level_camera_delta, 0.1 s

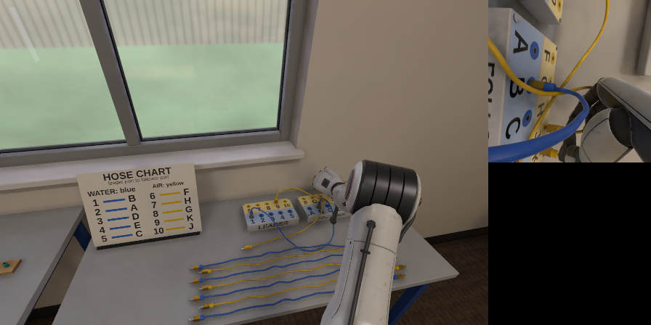R 419 689 821, 59 55 58, -68 -4 73, 0, tips 25 58 153, 27 73 156, 9 63 90, -14 59 81, -31 59 73. Base. Camera 775, 0 55 83, 100 0 0

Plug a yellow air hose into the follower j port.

R499519498498500500500t503520489i503481488m500501499r500501499l501500500 B500500500
